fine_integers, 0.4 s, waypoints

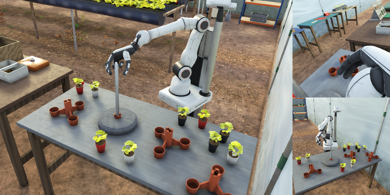R 577 -113 288, 55 45 -70, 62 -78 -1, 69, tips 21 21 176, 34 111 178, 9 112 178, -14 57 93, -30 55 84. Base. Camera 1424 971 967, -61 -59 -53, -72 70 4
57724,-11350,28759,-25292,-8779,-10463,6857,2119,2144,17642,3353,11079,17811,861,11182,17790,-1411,5730,9327,-2988,5529,8422,0,0,0

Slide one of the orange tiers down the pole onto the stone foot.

57124,3998,25715,-26832,-8249,-9050,6991,2108,2027,17649,3366,11137,17819,859,11230,17800,-1421,5743,9273,-3003,5522,8437,12,-23,1
